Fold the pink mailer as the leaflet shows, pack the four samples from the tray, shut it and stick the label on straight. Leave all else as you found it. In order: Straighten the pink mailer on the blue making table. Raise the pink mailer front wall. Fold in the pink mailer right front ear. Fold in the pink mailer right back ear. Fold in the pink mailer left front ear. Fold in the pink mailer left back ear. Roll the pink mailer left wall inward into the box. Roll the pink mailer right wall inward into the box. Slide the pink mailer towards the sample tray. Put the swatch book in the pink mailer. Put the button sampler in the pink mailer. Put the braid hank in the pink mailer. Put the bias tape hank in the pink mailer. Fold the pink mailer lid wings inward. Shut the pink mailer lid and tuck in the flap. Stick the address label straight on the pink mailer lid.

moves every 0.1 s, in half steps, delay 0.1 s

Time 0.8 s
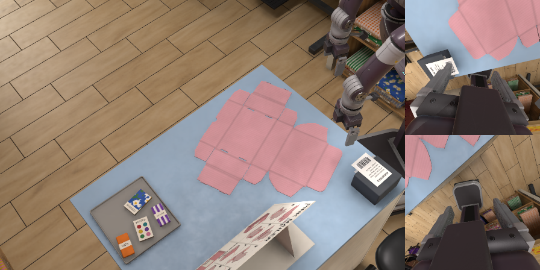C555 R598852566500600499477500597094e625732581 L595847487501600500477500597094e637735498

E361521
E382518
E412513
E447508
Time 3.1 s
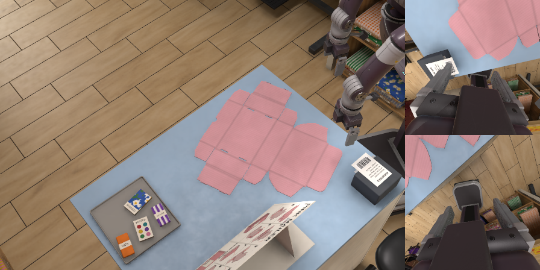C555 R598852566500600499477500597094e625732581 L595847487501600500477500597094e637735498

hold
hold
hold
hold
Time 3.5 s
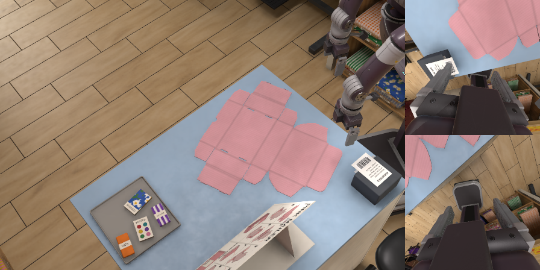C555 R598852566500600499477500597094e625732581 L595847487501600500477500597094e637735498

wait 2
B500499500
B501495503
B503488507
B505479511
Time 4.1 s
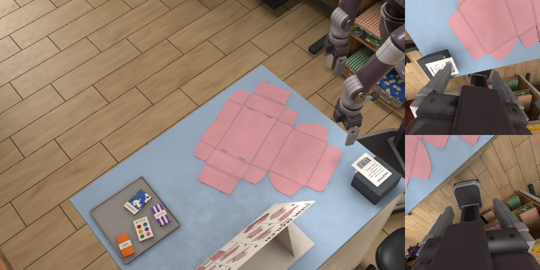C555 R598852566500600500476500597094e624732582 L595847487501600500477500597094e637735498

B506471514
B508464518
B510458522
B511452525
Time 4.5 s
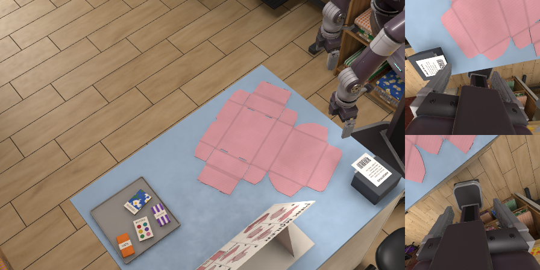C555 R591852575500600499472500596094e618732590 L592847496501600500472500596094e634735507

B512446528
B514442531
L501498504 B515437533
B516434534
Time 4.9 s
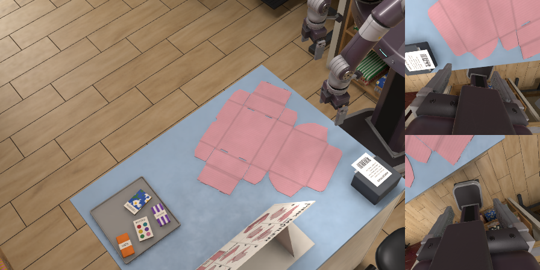C555 R579852588500600500463500593094e605732605 L587847510501600500463500593094e627735524

B516433534
B516432535
B516431536
B516432536
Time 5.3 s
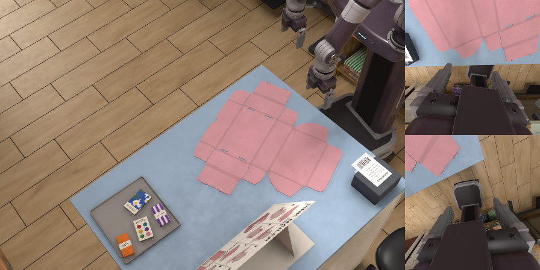C555 R562852603500600499454500589094e586732623 L578847526501600500454500589094e617735544

B516435534
B515437532
B514440531
B513446529
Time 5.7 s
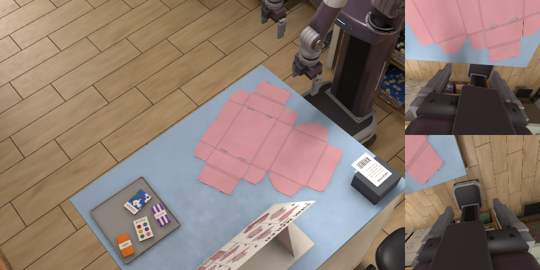C555 R544852617500600499445501583094e566732639 L568847542501600500445500583094e605735564

B512450526
B510456523
B509463519
B507469516
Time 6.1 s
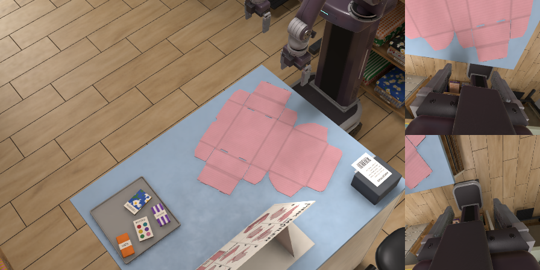C555 R530852625500600499439501579094e549732649 L560847552501600500439500579094e594735577

B505477512
B503485508
B502493504
B501494505
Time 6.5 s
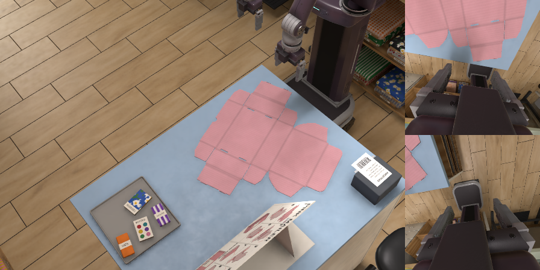C555 R524852628500600499436501577094e541732653 L556847556501600500436500577094e589735584

B500487513
B501475525
R495500509 B503464536
B504454545
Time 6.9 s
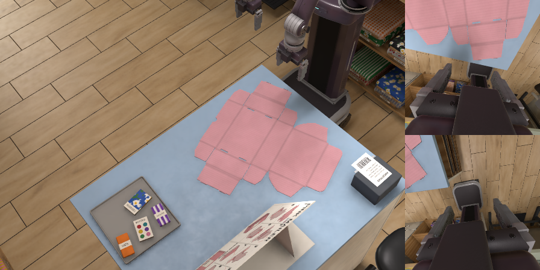C555 R521851628500600500432500573094e537732655 L558848558500600501432499573094e588735587

B504446553
B505440559
B506437563
B507437563
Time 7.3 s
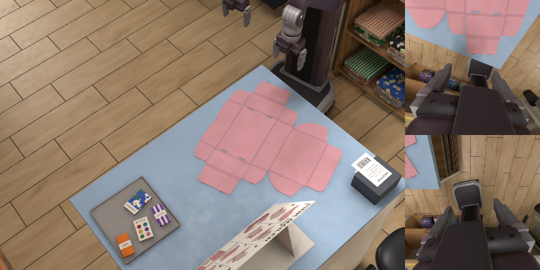C555 R509852632500600499421500561094e522732660 L556847569500600501421500561094e583735601

B507437563
B506442558
B505447552
B504455544
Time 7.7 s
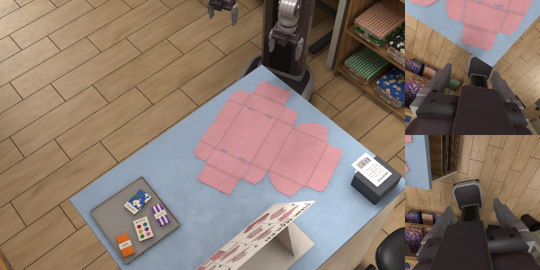C555 R496852633500600499411501545094e504732663 L554847580501600501411500546094e574735616

B502466535
B501477523
B501489511
B501494507
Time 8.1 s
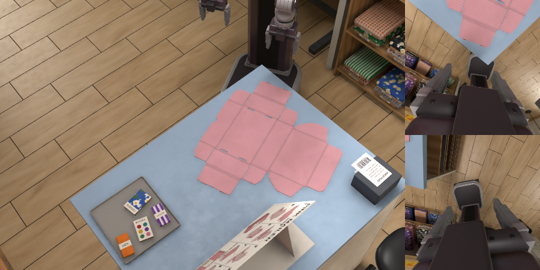C555 R489852632501600499407501537094e493732663 L552847585501600501407500537094e568735624

B503491514
B507482526
B510473539
B513465550
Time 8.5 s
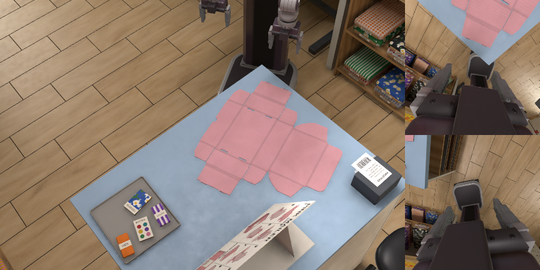C555 R489851629500600499405500531094e489732660 L554847585500600501405500531094e566735626

B516458559
B519453566
B521450572
B521449575
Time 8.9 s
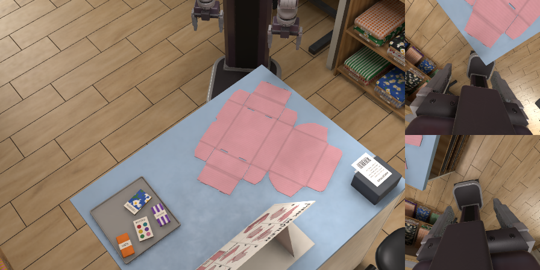C555 R482852619500600499401500513094e478732651 L554847588500600501401500513094e560735630

B521448575
B521449574
B520452569
B518456564
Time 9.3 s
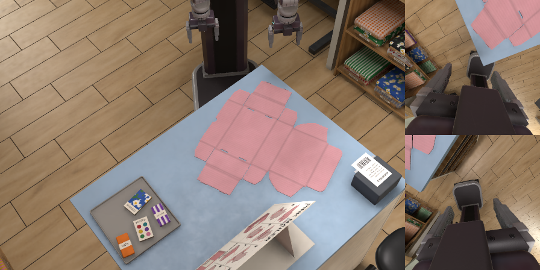C555 R477852605501600500400501490094e467732635 L555847591500600501400500491094e551735633

B515462554
B512468545
B509477534
B506485522
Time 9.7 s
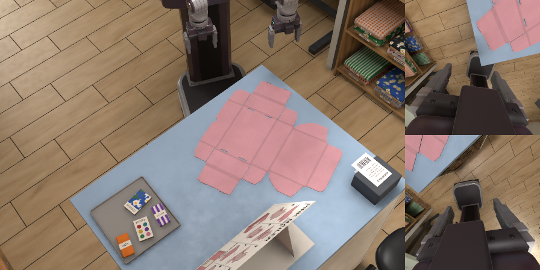C555 R476852595501600500403501475094e460732622 L554847593500600501403500475094e544735635

B502493509
B502494505
B506486511
B511475520
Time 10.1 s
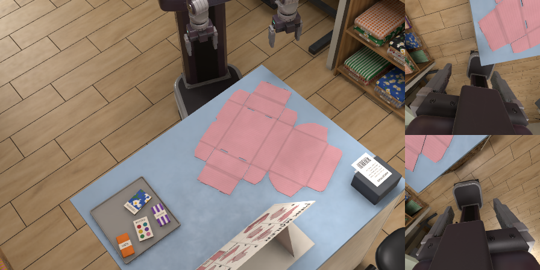C555 R476851593500600500404500472094e459732619 L555847594500600501404500472094e542735635

B515465527
B519457534
B522450540
B525445544
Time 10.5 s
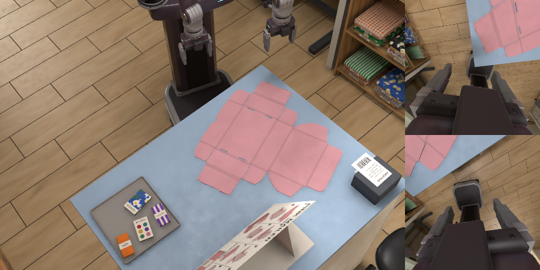C555 R470852581501600500407501463094e452732607 L548847589500600501407500463094e533735629

B526442547
B527440549
B527441548
B526443546
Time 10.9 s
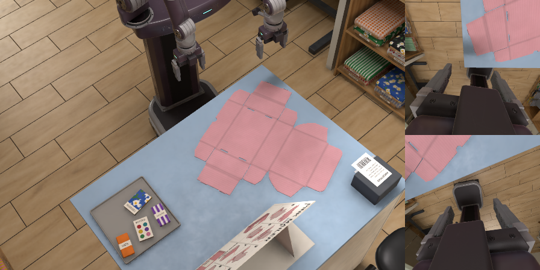C555 R464852562501600500413500450094e442732586 L540847581500600501413500450094e520735619

B524447543
B521453538
B518460532
B513469524
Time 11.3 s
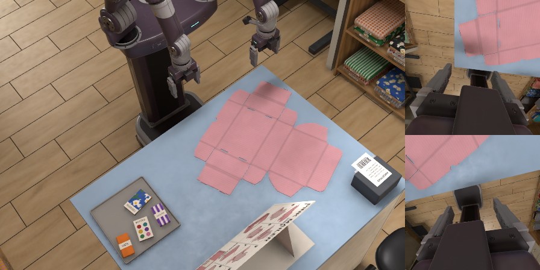C555 R460852544501600500420501440094e436732565 L534847573500600501420500440094e509735608

B509479517
B504491508
hold
hold
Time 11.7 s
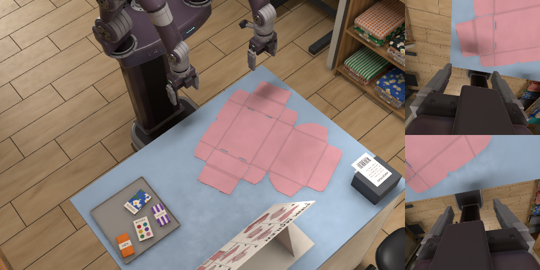C555 R460852538501600500423501436094e434732556 L532847570500600501423500437094e504735603

hold
hold
hold
hold
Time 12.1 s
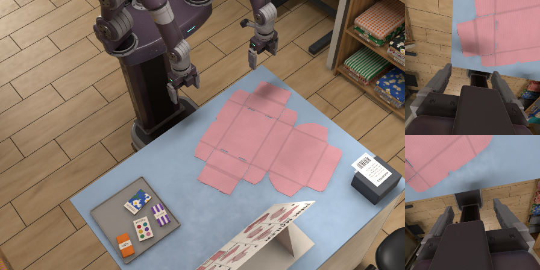C555 R460852539501600500423500436094e435732556 L532847571499600501423500437094e504735603

hold
hold
R499500502 L499500502
R499512502e501514498 L499512502e501514498
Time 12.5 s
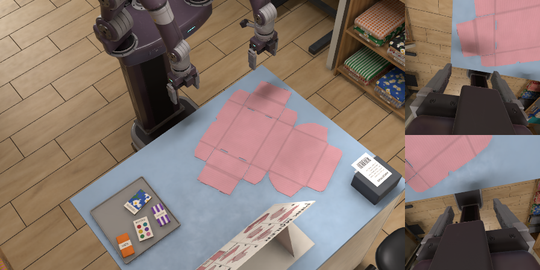C555 R460852539501600500423500437094e434732556 L532847571500600501423500437094e504735603

R497528500e500530500 L497528500e500530500
R497542500e501542498 L497540500e501542498
R499546502e505546497 L500546500e503546497
R499546502e504544498 L499546502e503544497
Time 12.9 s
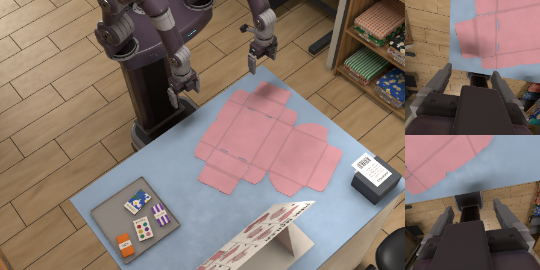C555 R460859539501600500423500437094e435738555 L532855571499600501423500437094e505741603

R499536502e499540502 L499536502e499538502
R499520502e492526507 L499520502e496528505
hold
hold
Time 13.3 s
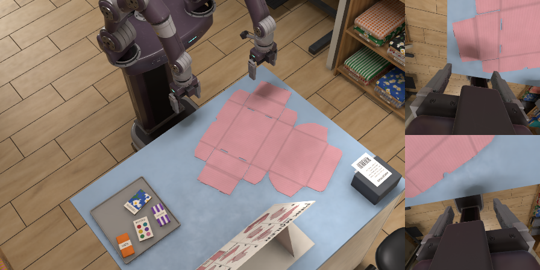C555 R460866539501600500423500437094e435746556 L532862571500600501423500437094e505749603

hold
hold
hold
B497502500
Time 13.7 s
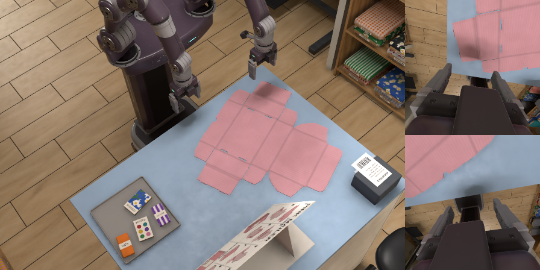C555 R460866539501600500423500437094e434746556 L532861571499600501423500437094e505749603

B488507499
B481512499
B481512499
B489507499
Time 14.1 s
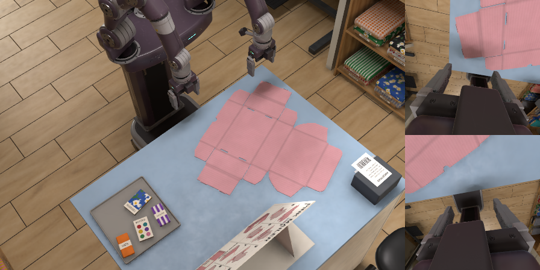C555 R459866545501600500423501437094e433746561 L531861577500600501423500437094e504749609

hold
hold
hold
hold
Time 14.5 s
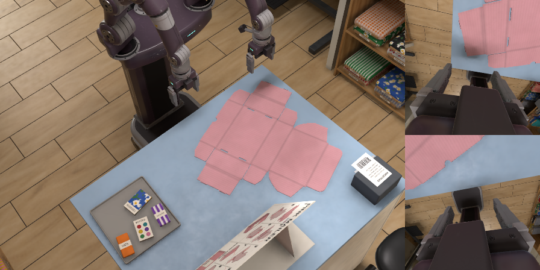C555 R459866547501600500422501437094e433746564 L531862578499600501422500437094e503749611

hold
R520504488505522497460 L508506473493478505460
R542512464513542493460 L520516434490458512460
R550514453516550490460 L527522419487452516460
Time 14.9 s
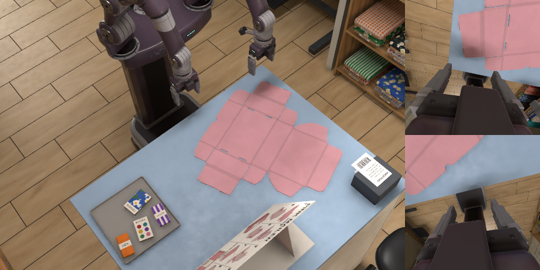C555 R462866545502600503416504446067e434747563 L532862575497600498430496429079e505750610

R552514455516550490460 L526520420486450514460
R549512458516550490460 L523516426486450514460
R548510459514550488486 L522516428486450514475
R549510458514552488500 L525516425484448513500
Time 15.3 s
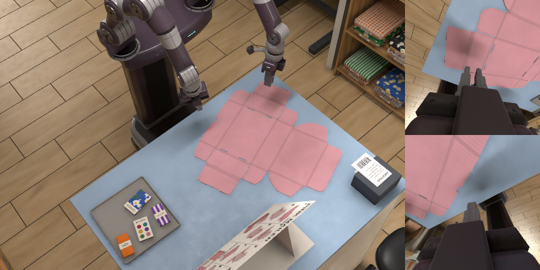C555 R474870535513598513403515482000e438754553 L538867557489598487462483409000e512760603

R551512456513552490500 L524518422486450514500
R551512456513550490500 L527518422486450514500
R551510456514550488500 L527516422484450513500
R552510455514552488500 L526516423484448513500
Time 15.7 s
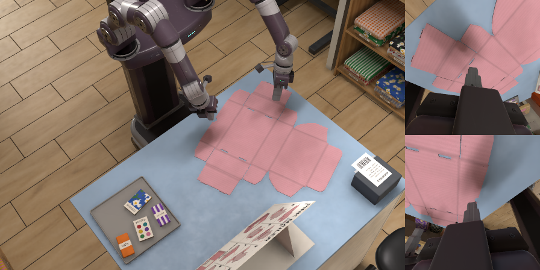C555 R485873525525595517405521522000e441761545 L544872540486595473501473404000e517770597

R552510455514552488500 L526516423484448513500
R552510455514552488500 L529516423484450513500
R551510456514550488500 L529516426487450513500
R545516460513544490500 L524520435488456511500
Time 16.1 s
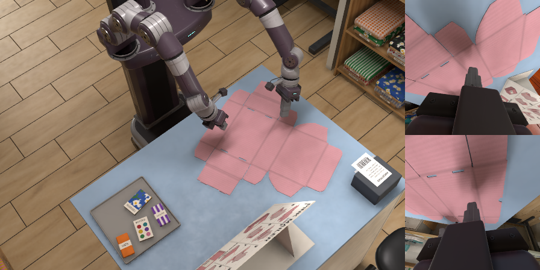C555 R497875515538591516422522559000e444769539 L551876523490591459539466414000e520781591

R536524465509538492500 L520528447488464508500
R519538479504522495500 L512542469491478505500
R504548495501508498500 L503550490
R499532502 L500532500
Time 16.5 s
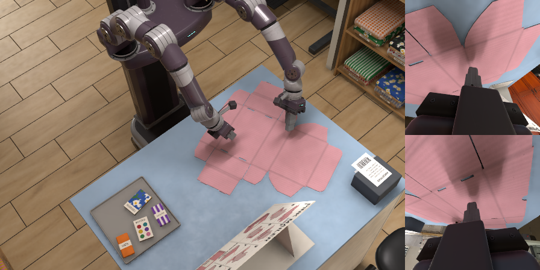C555 R504882509545588513438520576000e447777535 L554884514494588453559465427000e522793587

R499510502 L499510502
hold
hold
hold
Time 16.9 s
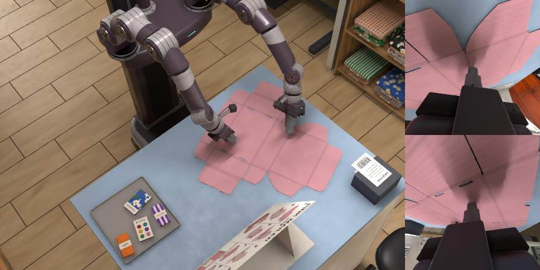C555 R504885509545588513438521576000e447781534 L555886514494588452559464427000e522796587

hold
hold
R497496503 L497496503
hold
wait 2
